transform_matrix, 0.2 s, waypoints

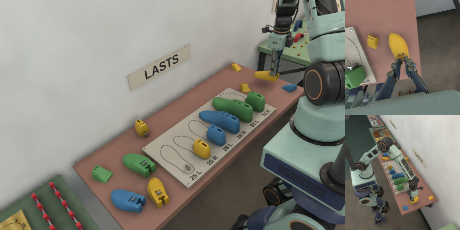R 363 -381 85, 0 -1 -100, 7 -100 1, 15. Base. Camera -107 616 724, 60 -48 -64, -68 -73 -10
matrix: 0.997 0.074 0.000 0.363 0.074 -0.997 -0.005 -0.381 0.000 0.005 -1.000 0.085; gripper: 0.015
base: 0.000 0.000 0.000

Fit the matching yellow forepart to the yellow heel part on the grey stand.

matrix: 0.997 0.074 0.000 0.364 0.074 -0.997 -0.004 -0.353 -0.001 0.004 -1.000 0.120; gripper: 0.000
